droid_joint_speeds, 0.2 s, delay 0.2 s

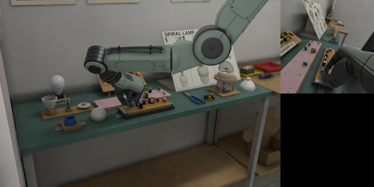R joints 10 25 61 -38 -109 151, 531 -244 59, 11 -37 -92, -94 -34 3, 0, tips 20 43 148, 22 68 149, 8 54 76, -13 52 67. Torso joints 757. Base. Camera 482 715 472, 0 -93 -37, -100 0 1

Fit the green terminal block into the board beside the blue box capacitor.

[0.00, 0.01, -0.03, 0.00, 0.01, 0.01, 1.00, 0.000, 0.000, 0.000, 0.000, 0.000, 0.000, 0.000, 0.000, 0.000, 0.000, 0.000, 0.000, 0.000, 0.000, 0.000, 0.00]
